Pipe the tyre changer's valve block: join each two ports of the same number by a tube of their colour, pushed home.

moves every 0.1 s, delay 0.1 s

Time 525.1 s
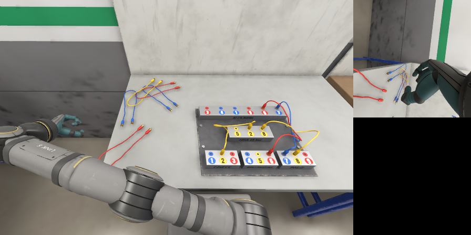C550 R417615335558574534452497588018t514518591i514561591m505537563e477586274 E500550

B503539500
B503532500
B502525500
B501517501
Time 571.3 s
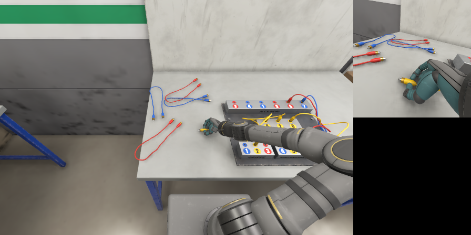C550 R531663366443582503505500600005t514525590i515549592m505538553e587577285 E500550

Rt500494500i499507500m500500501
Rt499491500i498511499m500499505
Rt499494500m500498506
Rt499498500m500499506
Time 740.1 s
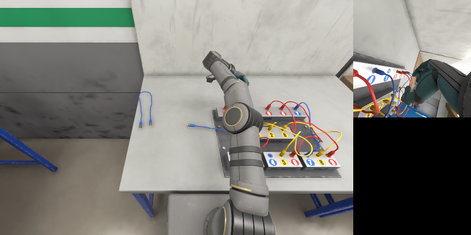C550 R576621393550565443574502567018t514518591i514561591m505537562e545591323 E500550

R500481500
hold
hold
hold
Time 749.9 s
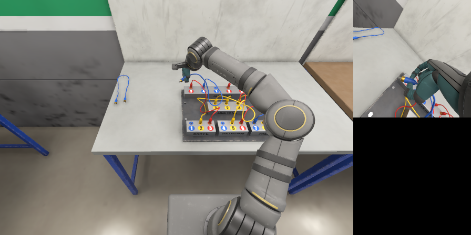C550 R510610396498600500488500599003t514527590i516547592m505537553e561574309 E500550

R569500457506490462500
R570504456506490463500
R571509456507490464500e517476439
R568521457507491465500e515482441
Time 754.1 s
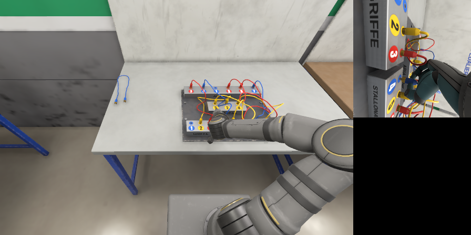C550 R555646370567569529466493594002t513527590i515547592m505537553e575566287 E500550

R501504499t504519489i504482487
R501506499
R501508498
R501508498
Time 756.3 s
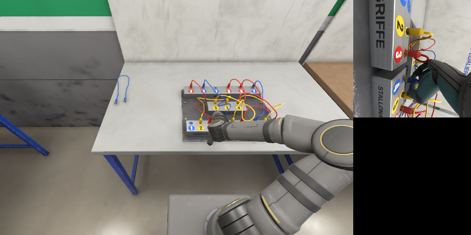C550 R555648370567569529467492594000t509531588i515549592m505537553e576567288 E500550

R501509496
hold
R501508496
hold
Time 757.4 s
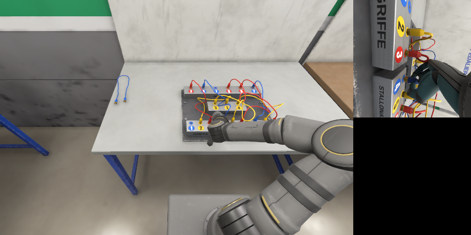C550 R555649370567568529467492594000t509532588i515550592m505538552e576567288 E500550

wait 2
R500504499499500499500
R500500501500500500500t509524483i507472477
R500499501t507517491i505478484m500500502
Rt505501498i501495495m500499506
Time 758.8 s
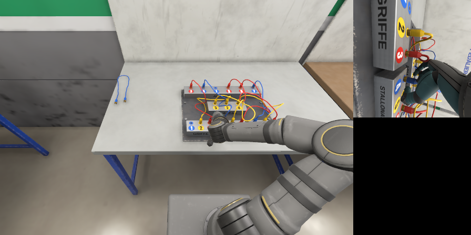C550 R554649369566569530467492594020t514518591i513565591m506536561e576567288 E500550

R489488497m499501505e495494497
R483477494i500498500e490487491
R477462492i500497500m500500499e483479482
R475449491m500500497e481475472
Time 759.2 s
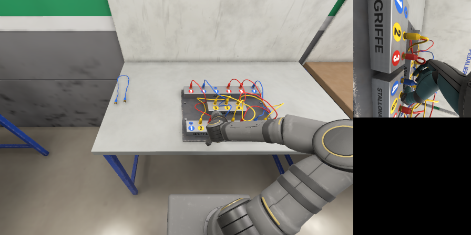C550 R552646368566569529467492594020t514518591i513564591m505537566e575566286 E500550

R478439492m501500496e486478466
R483435493i500499500e494485466
R489439495e501493471
R493447497e505498479
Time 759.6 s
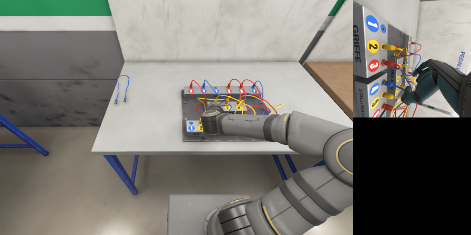C550 R545629366566569529467492594019t514518591i514561591m505537563e571559277 E500550

R496463499
hold
hold
hold
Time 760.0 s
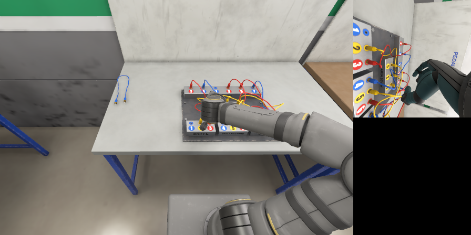C550 R543615365566569529467492594018t514518591i514561591m506537562e572558272 E500550

hold
hold
B501502500
B504510500
B508521500
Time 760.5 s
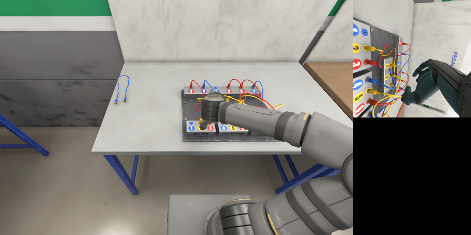C550 R543615365566569529467492594018t514518591i514561591m506537562e572558272 E500550

B512532500
R497500501 B515541500
B519550500
B522557501
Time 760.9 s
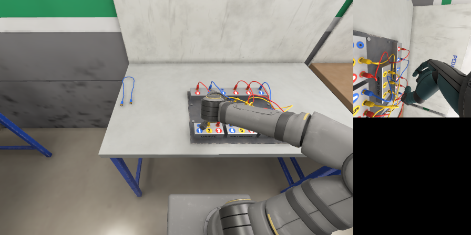C550 R543615365566569529467492594018t514518591i514561591m506537562e572558272 E500550

B524563501
B524566500
B525567500
B525565500
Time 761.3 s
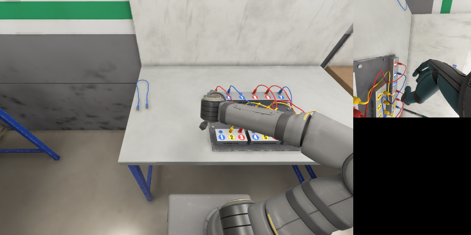C550 R543615365566569529467492594018t514518591i514561591m506537562e572558272 E500550

B524562501
B521558500
B519552500
B516543500
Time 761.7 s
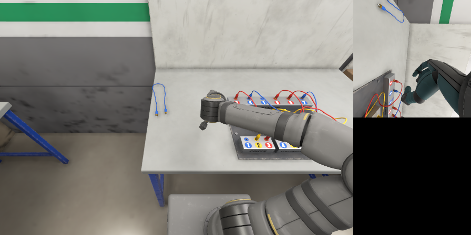C550 R543615365567569529467492594018t514518591i514561591m506537562e570558272 E500550

B513533501
B509522500
B504512500
hold
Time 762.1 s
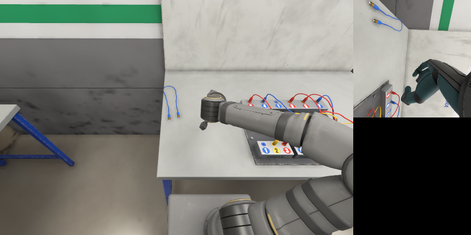C550 R543615365567569529467492594018t514518591i514561591m506537562e573558271 E500550

hold
hold
hold
hold
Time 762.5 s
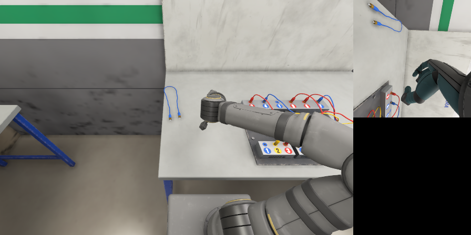C550 R543615365567569529467492594018t514518591i514561591m506537562e572558272 E500550

hold
R493507505501495497500
R485514509502489494500
R478521513502483494500
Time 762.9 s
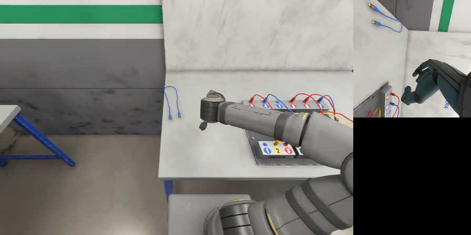C550 R541616366567567532463492593018t514518591i514561591m506537562e571558273 E500550

R475524515501479496500
R476524516499477498500
R477523515499476499500
R478522514499475499500
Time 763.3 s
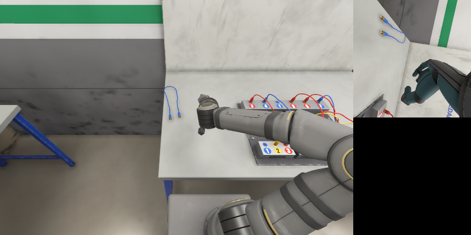C550 R534623371561564547443494582018t514518591i514561591m506537562e570558277 E500550

R480521513499475499500e515514514
R481521513499475499500e517517514
R481520513499475499500e517519515
R481520513499475499500e516519516
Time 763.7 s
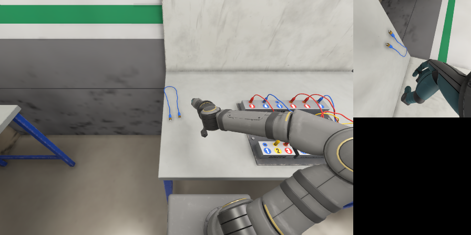C550 R528629375549564559426495567018t514518591i514561591m506537562e573561280 E500550

R481519513499476499500e515519516
R481519513499476499500e513519517
R482519513498476499500e509518517
R480519513495475500500e498509518
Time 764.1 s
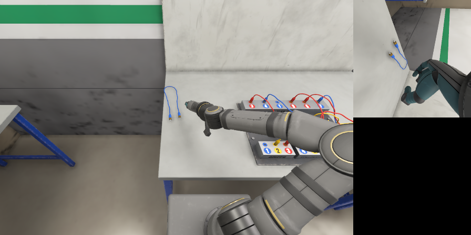C550 R521635379533564569411497545018t514518591i514561591m506537562e578567285 E500550

R479519514491475502500
R478518516484475503500
R476516518479475504500
R474511520474476503500
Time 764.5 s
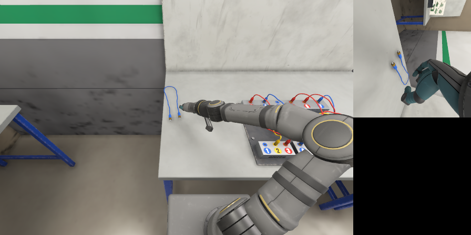C550 R513643384511574566402499517018t514518591i514561591m506537562e569565294 E500550

R472508521473476502500
R474512520474479499500
R478520518477482497500
R485525514484488497500
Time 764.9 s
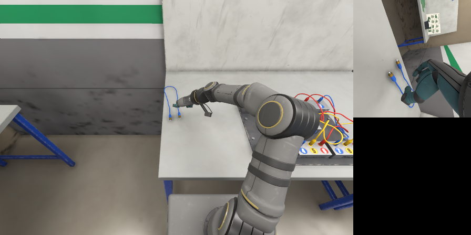C550 R505646390497588547400498496018t514518591i514561591m506537562e554565304 E500550

R491524510
R496517506
hold
hold
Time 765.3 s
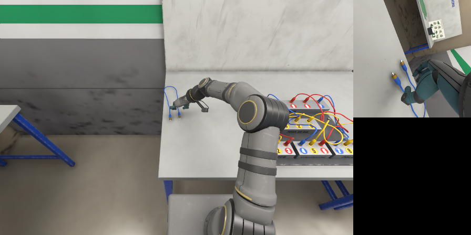C550 R502653393495593537401500488018t514518591i514561591m506537562e548574313 E500550

hold
hold
R500508500
R500516499500500499500
R499523499
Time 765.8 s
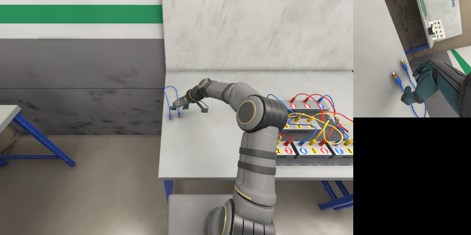C550 R502654393495593537401500488018t514518591i514561591m506537562e548575314 E500550

R499525499
R500523499499499500500
R500519500
R501512500
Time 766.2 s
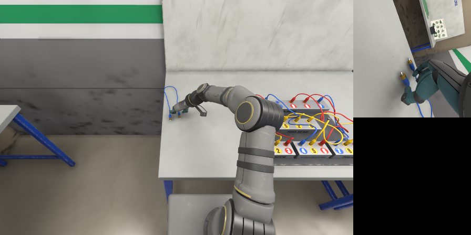C550 R501661393496593537401501488018t514518591i514561591m506537562e548578316 E500550

R500506500500500500500
hold
Rt500502499i500498500
Rt501505500i501495501
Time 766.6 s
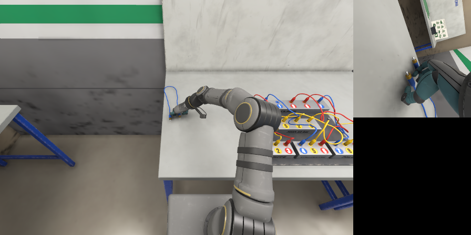C550 R501664393496593537401500488018t514518591i514561591m506537562e549580317 E500550

R501500500
Ri501495500
Ri500495500
Rt500501500i500495500
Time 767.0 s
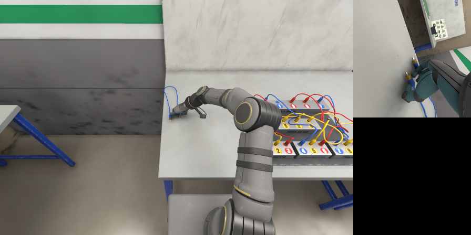C550 R501664392496593537401500488011t515523591i515556591m506537562e549580317 E500550

Rt500502500i500495501
Rt500503500i500495501
Rt500503500i500495500
Rt500503500i501495500
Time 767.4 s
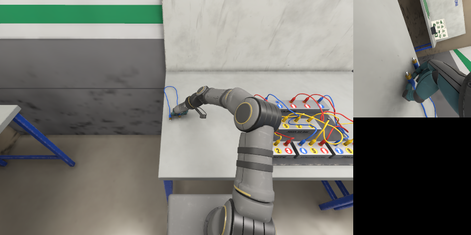C550 R501664392496593537401500488007t514524591i515551592m506537562e549580317 E500550

Rt500500499i500498500
Rt501503498i501496498m500500499
Rt501508496i502493496m500500497
Rt501511495i502490494
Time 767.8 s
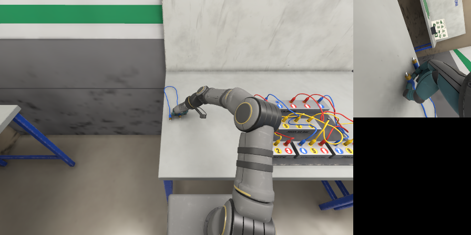C550 R501664392496593537401500488005t515525591i515548592m506537562e549580317 E500550

Rt500508496i501492496m500500497
Rt501509496i501491495m500500497
Rt500505498i501495497
Rt500502499i500497498m500500497
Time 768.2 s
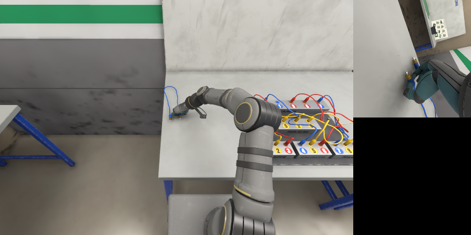C550 R501664392496593537401500488003t515527590i515548591m506537558e549580317 E500550

hold
Rm500500497
hold
R500498499
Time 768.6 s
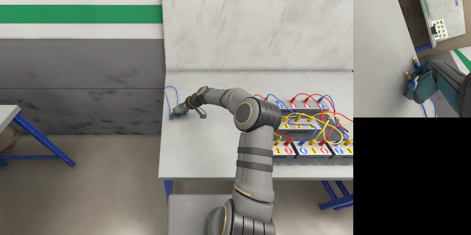C550 R502664392496593537401501488004t515526590i515548591m506537555e549580317 E500550

R502492493500501500500m500501498
R504487484500504500500
R507487468500509500500t501505499i501495499
R509492453500514500500i501494498
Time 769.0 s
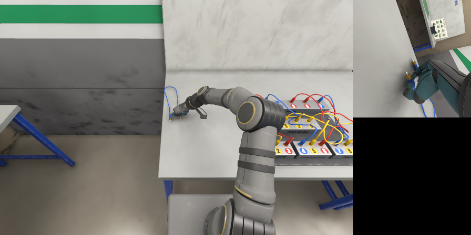C550 R502662390497593537401500490004t515526590i515548591m506538553e549578315 E500550

R510499443500518500500
R509504440500520500500t500507498i501493497
R506507443500518500500t501508496i502493496
R502508448499514499500t501509496i502492496
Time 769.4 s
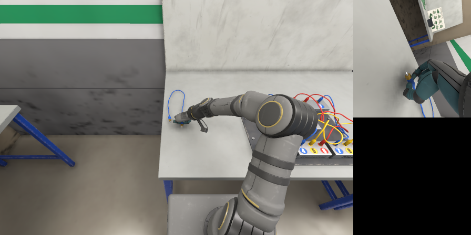C550 R505661374503593538400500508004t515526590i515548592m506538553e555567305 E500550

R499508457t501510495i502490494
R497506466t501511495i501489494
R498504478
Rt502512495i501488493
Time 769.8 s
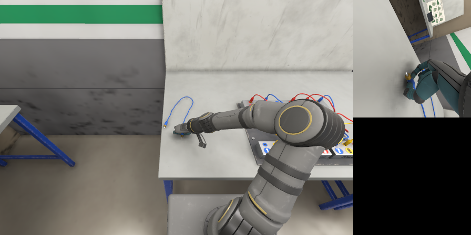C550 R504664361507593537402501518003t514527590i517547592m506538553e561564298 E500550

Rt502508497i501492495
Rt501505498i500494497
R500500500i501494497
hold
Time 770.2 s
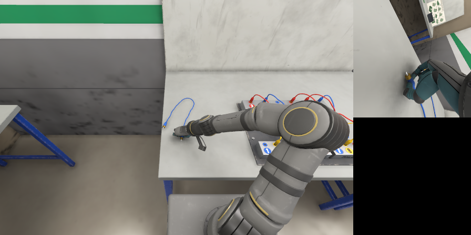C550 R504664359507593536402501518003t515527590i515547592m506538553e563564297 E500550

R502500500
R512498501500502500500
R525495502500504500500
R538494503500506500500
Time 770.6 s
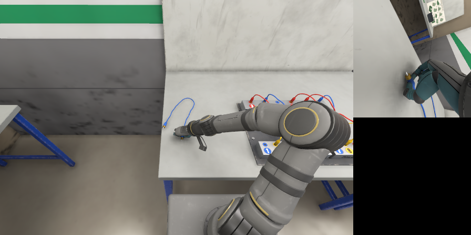C550 R506664359508593536402501519004t515526590i515547592m506538553e563564297 E500550

R547495503500508500500
R549498503500508500500
R548502503500508500500
R542504503500507500500
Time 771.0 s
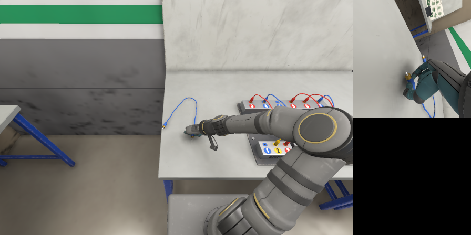C550 R519663360510593536403501526004t515526590i515547592m506538553e567562291 E500550

R534505503
R523504502500503500500
hold
R505501500500501500500
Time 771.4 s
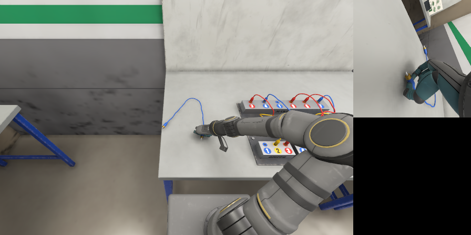C550 R529664360512593535405501531004t515526590i515547592m506538553e571564288 E500550

hold
hold
hold
Rt500503499i500497498
Rt500499500i500499500
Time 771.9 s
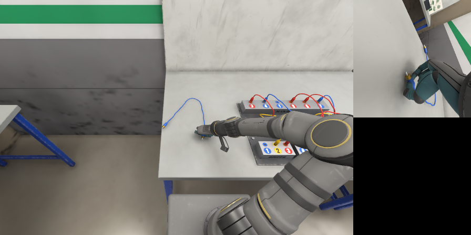C550 R530664360512593535405501532004t515526590i515547592m506538553e572564288 E500550

Ri500501500
Rt500498500i500502500
Rt500498500i500503500
Rt500497500i500503500
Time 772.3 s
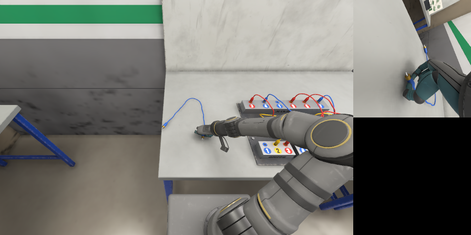C550 R530664360512593535405501532006t515525591i515549592m506538553e572564288 E500550

Rt499492501i498512500m500499504
Rt499493500i498514499m500500505
Rt499496500i498514499m500500505
R500500501i499506499m499500505
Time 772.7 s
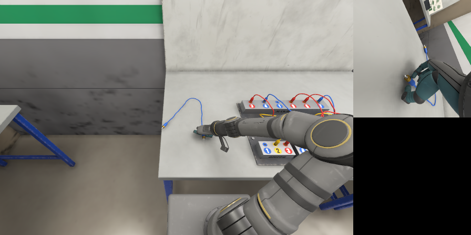C550 R530664360512593535405501532017t514518591i514558592m506537556e572564288 E500550

R500494501t500501500i500499501m499499504
R500484501m500499504e485486493
R500480502494500502500
R501482506485500506500i500498500
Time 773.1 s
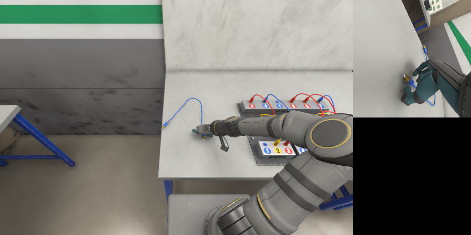C550 R530663360512593535405501532019t514518591i514562592m505537561e571563287 E500550

R501488509475500509500
R502492512469500510500
R503495511465500510500
R504497511464500510500
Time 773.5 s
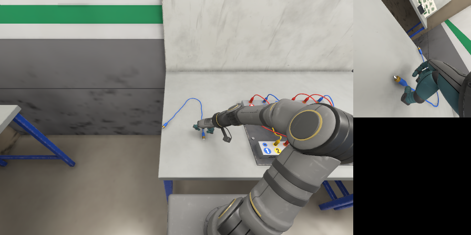C550 R530658362503599512405499531018t514518591i514561592m506536562e560561295 E500550

R504498511464500510500
R504499511464500511500
R504499511464500511500
R504499511464500511500
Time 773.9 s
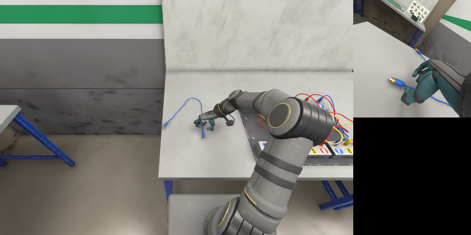C550 R530658364493597479405500531018t514518591i514561592m506536562e560569304 E500550

R503500511465500511500
R503500510465500511500
R502500508471500509500
R502500505480500506500
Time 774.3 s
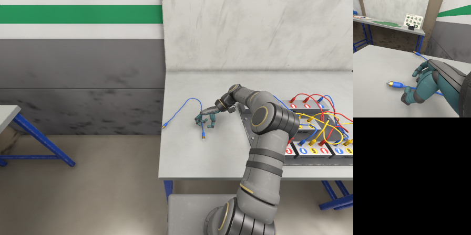C550 R531657366482581444405500531018t514518591i514561592m506536562e561586317 E500550

hold
hold
hold
hold
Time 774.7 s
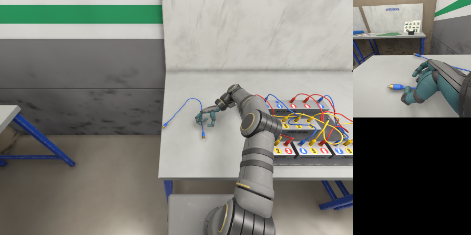C550 R531657367478569431405501531018t514518591i514561592m506536562e559597321 E500550

hold
R499503494502494500500
R497505488503487500500
R495507483503482500500
R494508482503479500500
